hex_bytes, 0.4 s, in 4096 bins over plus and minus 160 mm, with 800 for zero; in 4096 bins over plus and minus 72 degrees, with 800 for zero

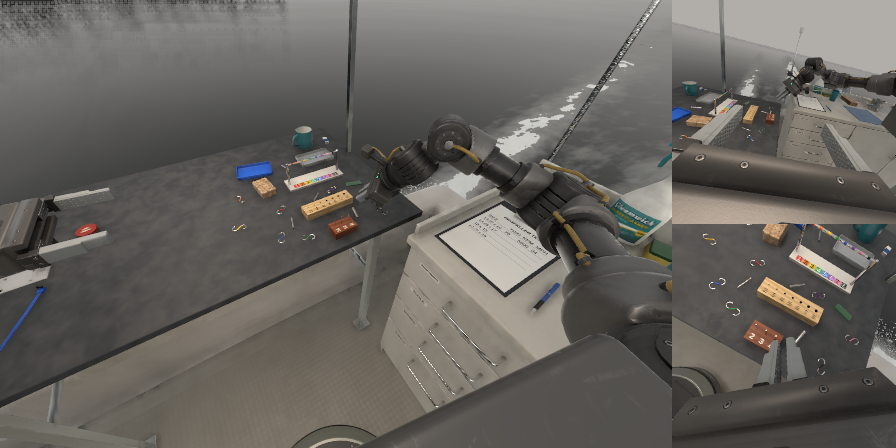R 73 452 567, -45 77 45, 35 -31 89, 9. L -379 283 303, 86 7 50, 50 1 -86, 110. Base. Camera 549, 0 71 71, 100 0 0

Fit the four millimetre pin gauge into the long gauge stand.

8587B49DD78F71AB4BE9B800800800800800800000800800800
